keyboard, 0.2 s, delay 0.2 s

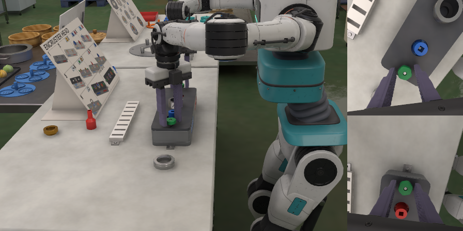R -3 555 1523, 0 100 0, 100 0 -9, 41. L -33 555 1225, 0 100 0, 82 0 57, 41. Base. Camera 633, -2 41 91, 100 4 0

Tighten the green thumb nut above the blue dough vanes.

R> q25 L> a1 r1 w1 q25
